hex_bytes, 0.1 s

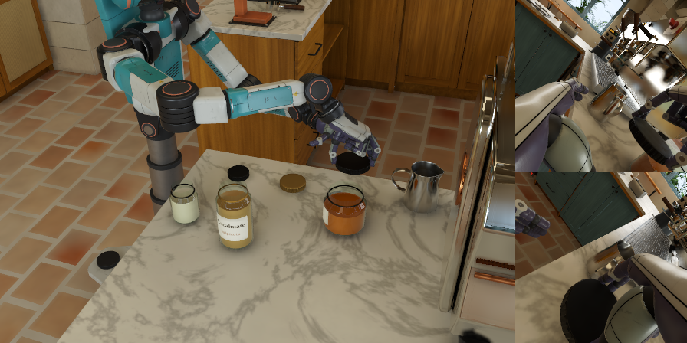R 214 790 1157, -2 99 -12, 100 1 -9, 80, tips 15 0 123, 25 96 122, 5 95 123, -8 29 69, -17 30 60. L 207 820 1268, -3 16 -99, -100 0 3, 93, tips 15 37 105, 21 -130 99, 4 -132 103, -13 -133 99, -32 -124 76. Camera 909, -2 58 82, 100 4 0

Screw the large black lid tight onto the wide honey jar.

7417CE77C7D28186B54D47F47CC81A8008268007FF819800800800800800800800800800800800800800000800800800800800800800800800800800800800800800
